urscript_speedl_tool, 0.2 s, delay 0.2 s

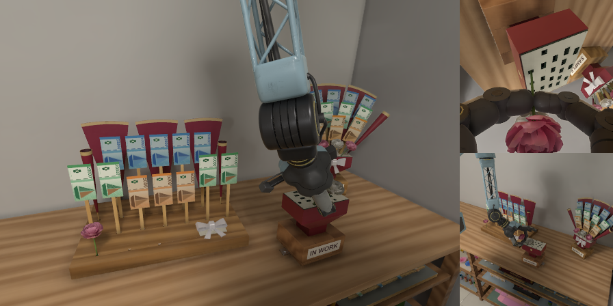R 214 287 539, 42 73 54, -28 -45 84, 0, tips 0 -15 157, 30 94 177, 0 5 159, -30 95 176. Base. Camera 490, 1 33 94, 100 -3 0

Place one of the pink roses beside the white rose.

speedl(in_tool([0.006, -0.002, 0.022, 0.00, 0.00, 0.00]), a=5)
rq_move(255)
set_thumb([0.000, 0.000, 0.000])
set_index([0.000, 0.000, 0.000])
set_middle([0.000, 0.000, 0.000])
set_ring([0.000, 0.000, 0.000])
set_base([0.000, 0.000, 0.00])
